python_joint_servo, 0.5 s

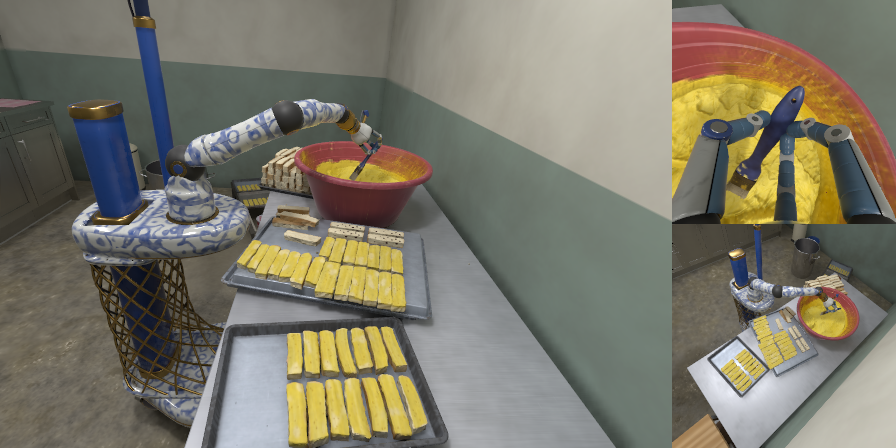R joints 4 61 72 75 81 -41 -27, 702 401 1123, 69 43 -59, 45 -89 -12, 16, tips 0 -26 147, 7 8 141, -7 9 142. Torso joints 582. Base. Camera 455 -985 1489, 7 88 -47, 100 -4 7
arm.servo_j([0.064, 1.068, 1.258, 1.309, 1.411, -0.713, -0.473])
arm.gripper.move(0.016)
arm.move_thumb(0.000, -0.026, 0.147)
arm.move_index(0.007, 0.008, 0.141)
arm.move_middle(-0.007, 0.009, 0.142)
torso.move(0.582)
base.move(0.000, 0.000, 0.000)

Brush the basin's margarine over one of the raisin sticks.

arm.servo_j([0.083, 1.146, 1.228, 1.288, 1.385, -0.589, -0.594])
arm.gripper.move(0.001)
arm.move_thumb(0.000, 0.010, 0.125)
arm.move_index(0.007, -0.013, 0.135)
arm.move_middle(-0.007, -0.013, 0.135)
